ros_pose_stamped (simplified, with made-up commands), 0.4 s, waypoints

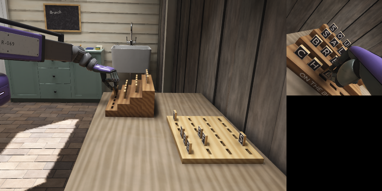R 431 593 82, 31 -11 -94, 95 5 31, 4, tips 16 38 123, 22 57 122, 4 57 124, -9 31 78, -18 32 70. Base. Camera 526 -543 382, 5 96 -29, 100 -4 3
pose: {position: {x: 0.4312, y: 0.5931, z: 0.0819}, orientation: {x: 0.687, y: 0.707, z: 0.070, w: 0.154}}
gripper: {position: 0.0039}
thumb: {thumb_x: 0.0155, thumb_y: 0.0383, thumb_z: 0.1226}
index: {index_x: 0.0218, index_y: 0.0573, index_z: 0.1217}
middle: {middle_x: 0.0044, middle_y: 0.0570, middle_z: 0.1243}
ring: {ring_x: -0.0088, ring_y: 0.0313, ring_z: 0.0780}
little: {little_x: -0.0182, little_y: 0.0322, little_z: 0.0702}
base: {forward: 0.0000, left: 0.0000, turn_left: 0.000}

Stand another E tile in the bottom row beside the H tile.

pose: {position: {x: 0.4313, y: 0.5944, z: 0.0755}, orientation: {x: 0.695, y: 0.700, z: 0.057, w: 0.152}}
gripper: {position: 0.0000}
thumb: {thumb_x: 0.0149, thumb_y: 0.0476, thumb_z: 0.1194}
index: {index_x: 0.0214, index_y: 0.0533, index_z: 0.1209}
middle: {middle_x: 0.0045, middle_y: 0.0524, middle_z: 0.1226}
ring: {ring_x: -0.0089, ring_y: 0.0312, ring_z: 0.0769}
little: {little_x: -0.0179, little_y: 0.0325, little_z: 0.0709}
base: {forward: -0.0001, left: 0.0000, turn_left: 0.000}
